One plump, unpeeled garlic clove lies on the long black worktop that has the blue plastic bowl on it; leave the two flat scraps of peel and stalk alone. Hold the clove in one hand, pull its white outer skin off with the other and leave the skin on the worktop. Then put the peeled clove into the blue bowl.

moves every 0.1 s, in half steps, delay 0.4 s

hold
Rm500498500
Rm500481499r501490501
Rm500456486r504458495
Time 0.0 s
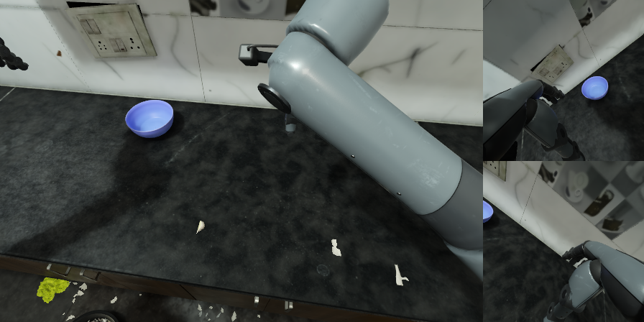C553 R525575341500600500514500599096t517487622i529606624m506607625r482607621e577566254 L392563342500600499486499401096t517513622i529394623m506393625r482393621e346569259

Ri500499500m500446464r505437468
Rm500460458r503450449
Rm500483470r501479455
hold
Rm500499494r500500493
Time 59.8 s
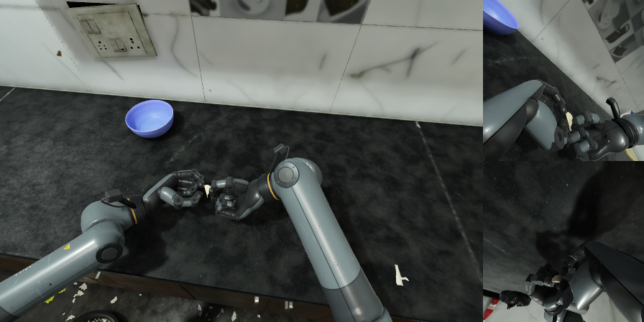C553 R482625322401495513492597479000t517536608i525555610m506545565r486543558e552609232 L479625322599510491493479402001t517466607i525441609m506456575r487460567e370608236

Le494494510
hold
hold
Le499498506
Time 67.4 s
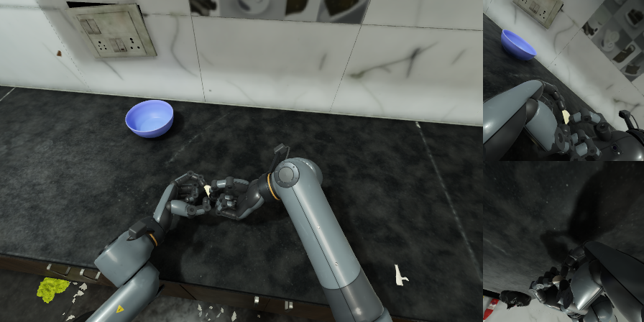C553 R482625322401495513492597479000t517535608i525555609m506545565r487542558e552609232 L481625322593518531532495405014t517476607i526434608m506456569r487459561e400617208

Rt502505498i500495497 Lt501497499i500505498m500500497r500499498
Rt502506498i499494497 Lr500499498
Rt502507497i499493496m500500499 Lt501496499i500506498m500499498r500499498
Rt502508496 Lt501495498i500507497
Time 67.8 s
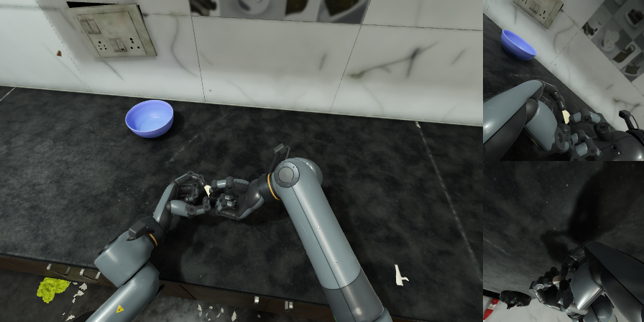C553 R482625322401495513492597479000t517535608i525555609m506545565r487542558e552609232 L481625322593518531532495405013t517475608i526434609m506456568r487459560e400617208

Ri499492495r500501499 Lt501492497i499510496m500499499
hold
Lt501491497i499511495m500500499r500500499
hold
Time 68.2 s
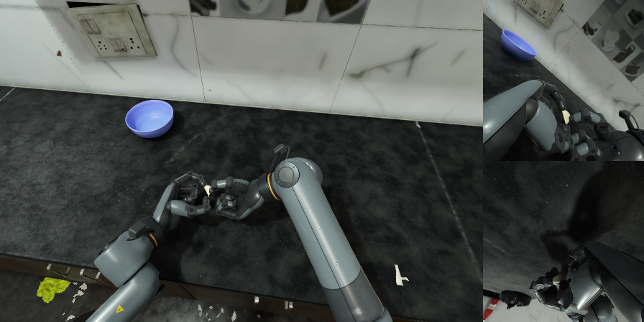C553 R482625322401495513492597479000t517535608i525555609m506545564r487542557e552609232 L481625322593518531532495405013t517474608i526434609m506455565r486457558e400617208

hold
hold
hold
Lt502492497i499510496m500500501r500500501
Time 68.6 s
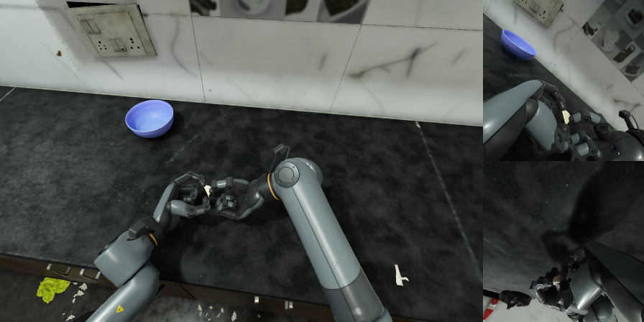C553 R482625322401495513492597479000t516535608i525555609m506545564r486543556e552609232 L481625322593518531532495405013t516474608i526435609m506455564r486457557e400617208

Lt502496498i500504498m500501505r500502504
Lt501501499i500499499m500502508r500500506
Rt503507497i499493496 Lt501502500i500497500m500500506r500502508
Rt503505498i500495497 Lt500503500i500497500m500500506r500501507
Rt503504499i500496498r500499501 Lt500503501i500497501
Rm500500501 Li500499500m500500503
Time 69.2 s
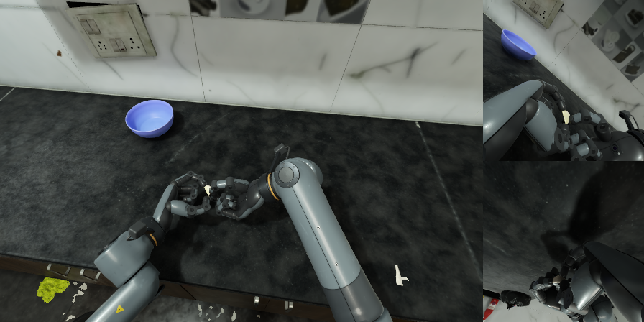C553 R482625322401495513492597479000t516535608i525555609m506545564r486543556e552609232 L481625322593518531532494405012t516474608i526435609m506456565r487458558e400617208

Rt502505498i499495497 Lt500503501
Rt502505498i500496498
Rr500500501
Rm500499501 Lt500499500
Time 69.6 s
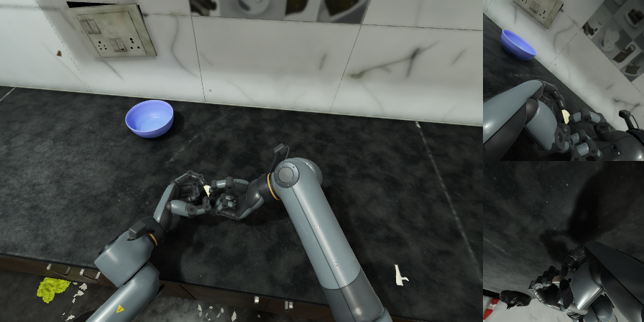C553 R482625322401495513492597479000t517535608i525555609m506545564r486543556e552609232 L481625322593518531532495405014t517475607i526431609m506456574r487459567e400617208

hold
hold
Le494500503
Le484500512
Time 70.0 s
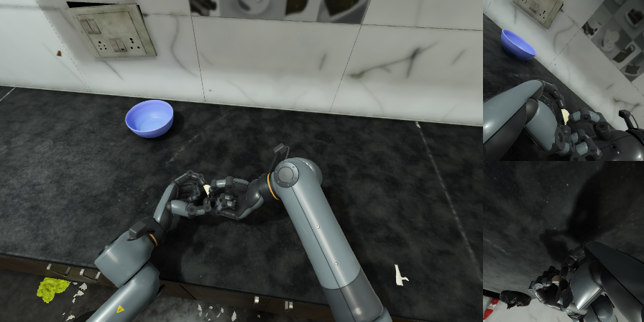C553 R482625322401495513492597479000t518535608i525555609m506545565r487542557e552609232 L482625322593518531532495405017t517477608i526431609m506456575r487459567e400617208

Le477500517
Lt500499500e473500519
Le469500522
Le468500524
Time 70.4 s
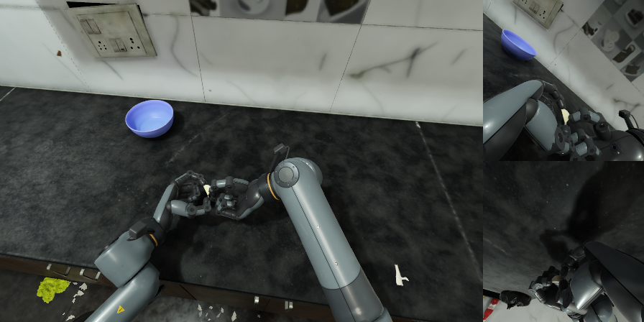C553 R482625322401495513492597479000t518535608i525555609m506544565r487542558e552609232 L482625322593518531532495405017t517477608i526431609m506456575r487459567e400617209

Le466498529
Le457494536
L500498500501498498500e467494530
L498498499503492499500t501499499e497500501
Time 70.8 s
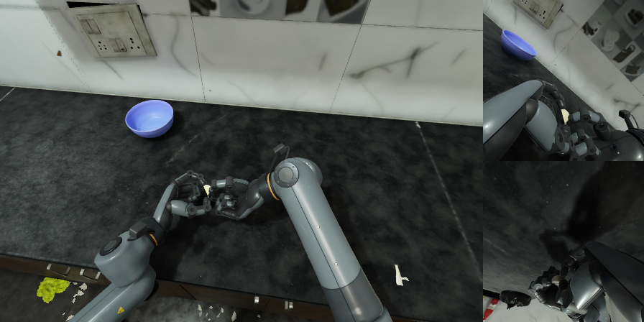C553 R482625322401495513492597479000t518535608i525555609m506544565r487542558e552608232 L482625322593519531532495405016t517476608i526431609m506456575r487459567e394617213

L499498497503486499500
L500500496503486499500
L500500496503486499500t500499500e549502458
L499498497503486499500e560500451
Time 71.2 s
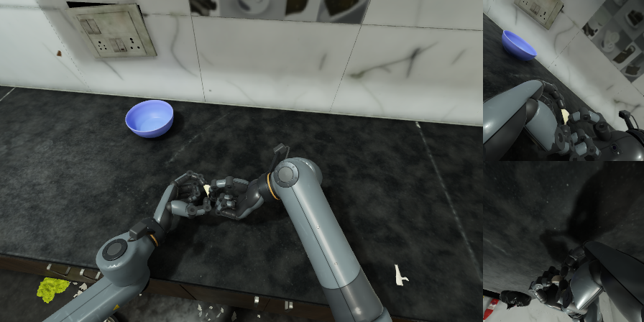C553 R482625322401495513492597479000t518535608i525555609m506544565r487542558e552608232 L481625322593518532534495406016t517476608i526431609m506456575r487459567e386616219

L498498499501488498500t500500501e554498457
L498500499500494500500
Lt500501500
hold
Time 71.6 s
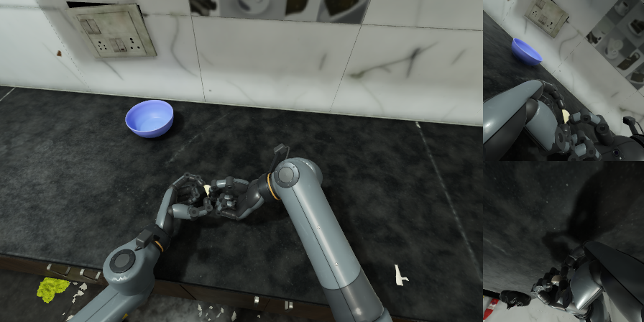C553 R482625322401495513492597479000t518535608i525555609m506544565r487542558e552609232 L481625322589517543544497410015t518475607i526431609m506456575r487459567e394617212

hold
L500498500
Lt500498500i500502500
Lt500495500i500505500
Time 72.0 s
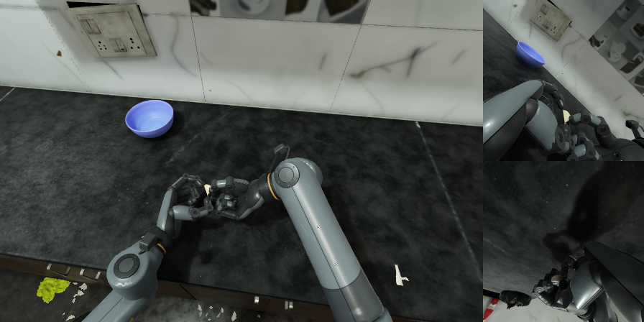C553 R482625322401495513492597479000t518535608i525555609m506544565r487542558e552609232 L481625322587517546547497412016t518476608i526431609m506456575r487459567e401616206

Li500502500
Lt500501500i500501499
Lt500499499i500503498m500500498r500500498
Lt500498499i500504498m500500497r500500497
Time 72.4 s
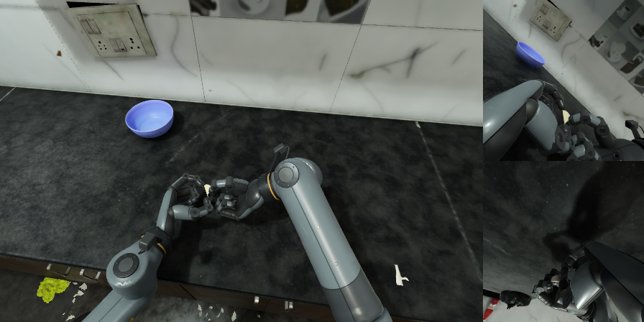C553 R482625322401495513492597479000t518535608i525555609m506544565r487542558e552609232 L481625322587517546547497412015t518475607i526432609m506456575r487459567e401616206

Lm500500497r500500497
Lt500497500m500500497r500500497
Li500504499m500500497r500500497
Lm500500497r500500497
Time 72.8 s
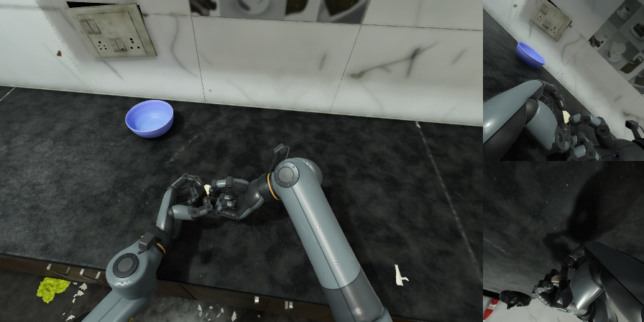C553 R482625322401495513492597479000t518535608i525555609m506544565r487542558e552609232 L481625322587517546547497412013t517474607i526433609m506456574r487459566e401616206

Lm500500497r500500497
Lt501497499m500500497r500500497
Lm500500497r500499498
Lm500499498
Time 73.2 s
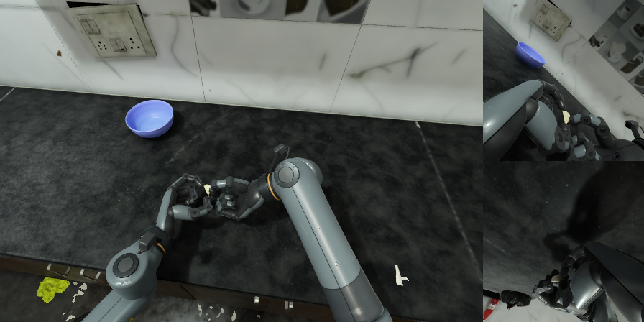C553 R482625322401495513492597479000t518535608i525555609m506544565r487542558e552609232 L481625322587517546547497412013t517474607i526433609m506456570r487459562e401616206

Rt500504497 Lt500497499r500499499
hold
hold
hold
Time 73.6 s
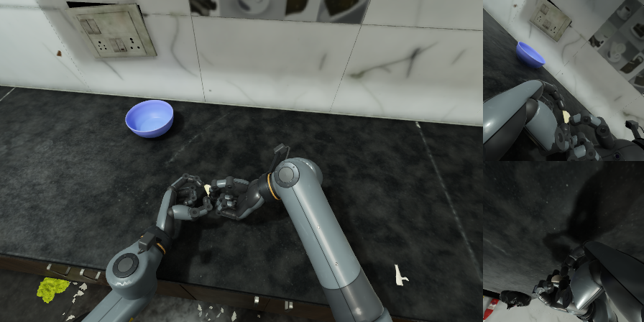C553 R482625322401495513492597479000t518535608i525555609m506544565r487542558e552609232 L481625322587517546547497412013t518474607i526433609m506456566r487459559e401616206

hold
hold
hold
Lt501497499
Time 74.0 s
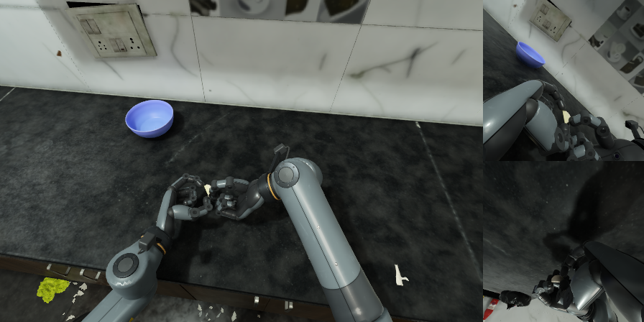C553 R482625322401495513492597479000t517535607i525555609m506544565r487542558e552609232 L481625322587517546547497412013t517474607i526433609m506455565r487458558e401616206

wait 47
Rt502505498i500497499
hold
hold
hold
hold
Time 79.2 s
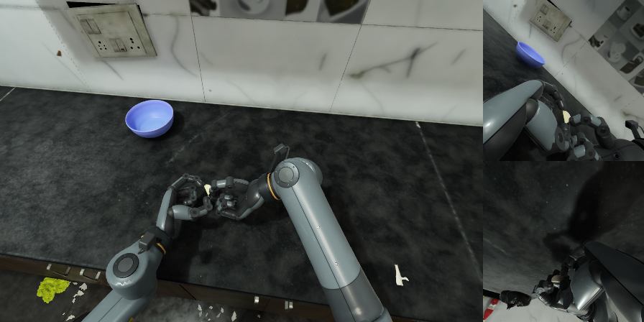C553 R482625322401495513492597479000t517535607i525555609m506544565r487542558e552609232 L481625322587517546547497412013t518474607i526433609m506455565r487458558e401616206

Lt500497499
hold
hold
hold
hold
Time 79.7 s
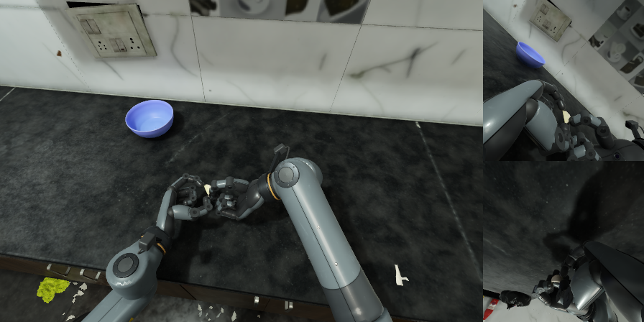C553 R482625322401495513492597479000t517536608i525555609m506544565r487542558e552609232 L481625322587517546547497412013t518474607i526433609m506455565r487458558e401616206

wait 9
Lt501495499i500506498
Lt501495498
Lt501494498i500507497
hold
hold
hold
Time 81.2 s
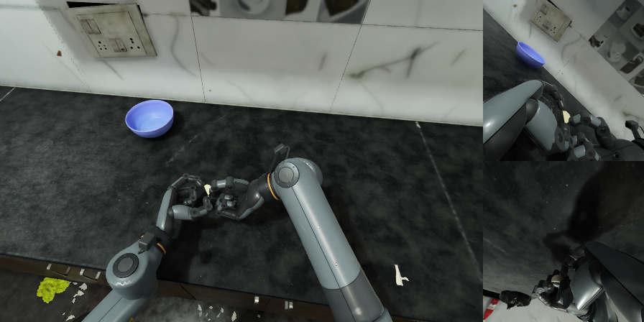C553 R482625322401495513492597479000t517536607i525555609m506544565r487542558e552609232 L481625322587517546547497412013t517474607i526433609m506455565r487458558e401616206

hold
hold
hold
hold
hold
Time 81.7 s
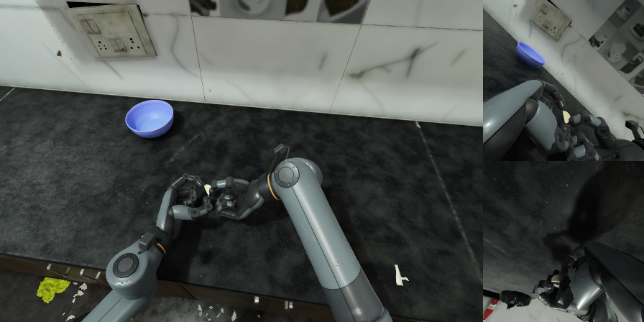C553 R482625322401495513492597479000t517536607i525555609m506544565r487542558e552609232 L481625322587517546547497412013t517473607i526433609m506455565r487458558e401616206

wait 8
Li499507498
hold
hold
Ri500495497
Rt502505498m500501499
Rt502504499i500496498
hold
Rt502505498i500495498
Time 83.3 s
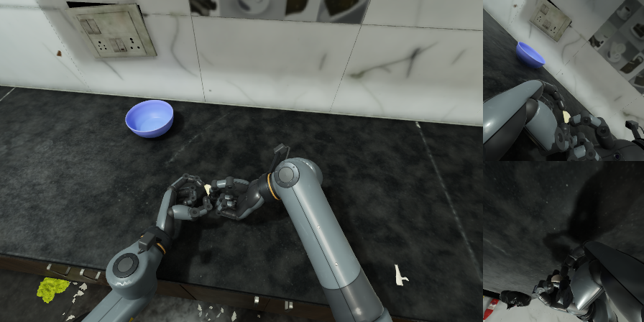C553 R482625322401495513492597479000t517536607i525555609m506544565r487542558e552609232 L481625322587517546547497412013t517473607i526433609m506455565r487458558e401616206

Ri499494497r500500499
Rt502506497
Rt502507497i499493496m500500499
Rt502508496
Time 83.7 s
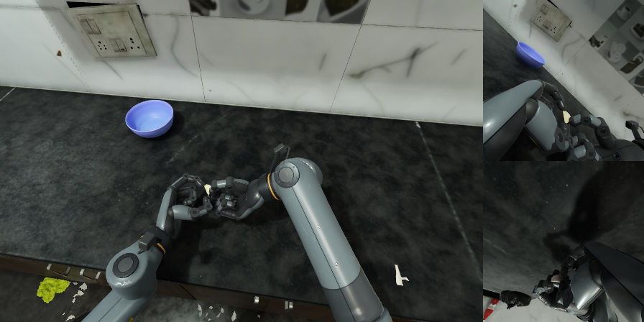C553 R482625322401495513492597479000t517536608i525555609m506545565r487542558e552609232 L481625322587517546547497412013t517473607i526433610m506455565r487458558e401616206

Ri499492495
hold
Rr500501499
Ri500493496 Lt501496499i500506498m500501501r500500501
Rt503508496i500492496 Lm500501502r500500502
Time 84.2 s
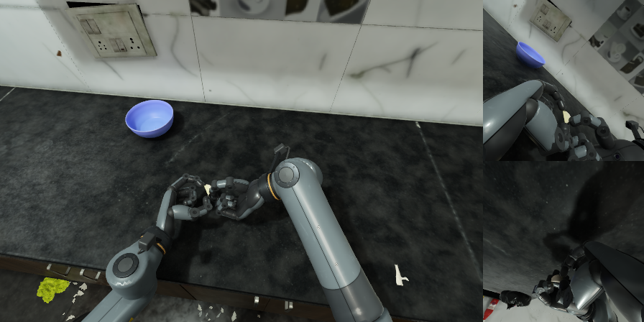C553 R482625322401495513492597479000t517536608i525555609m506545564r487542557e552609232 L481625322587517546547497412013t517473607i526433610m506455565r487458558e401616206

Lt501497499i500505498m500501503r500501503
Lm500500503
Lr500501502
Lm500500502
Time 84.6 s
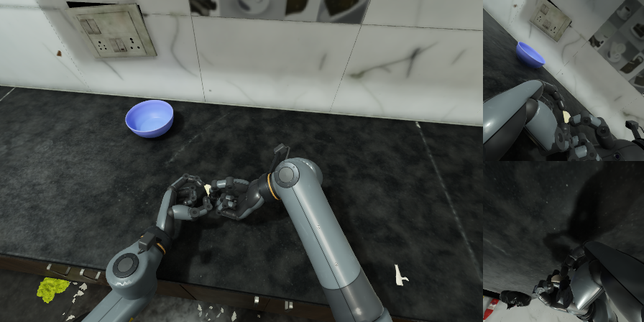C553 R482625322401495513492597479000t517536608i525555609m506545564r486543556e552609232 L481625322587517546547497412012t518473607i526433610m506456566r487458558e401616206

Lt500497499r500500501
Lr500500501
hold
hold
hold
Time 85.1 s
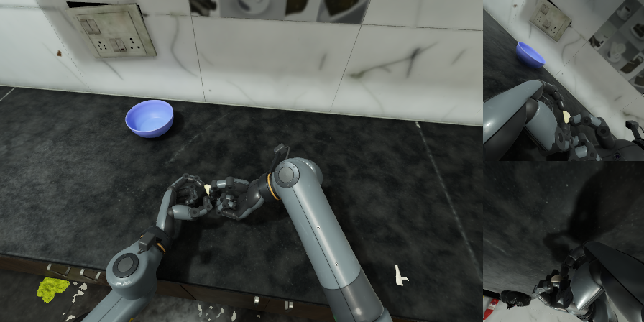C553 R482625322401495513492597479000t517536608i525555609m506545564r486543556e552609232 L481625322587517546547497412012t518474607i526433610m506456570r487459562e401616206

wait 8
Li500504498
Lt500499500i500501500
Lt500501500i500499500
Lt500502500i500499500
Rt503506497i500494497 Lt500503500i500498500
Rt502504498i500496498 Lt500503500i500498500
Rm500500501r500499501 Lt500503500i500497500
Rr500499502
